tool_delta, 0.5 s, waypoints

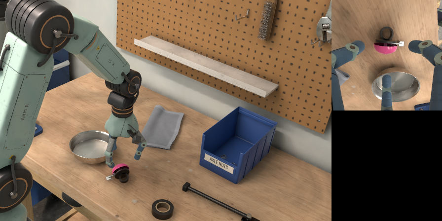R -67 815 1025, 0 100 0, -100 0 -2, 78, tips 0 -47 147, 41 23 147, -41 24 147. Camera 1786, 4 53 84, 100 -8 0

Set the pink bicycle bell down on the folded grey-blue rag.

R498497561499500501501t500500500i500500500m500500500
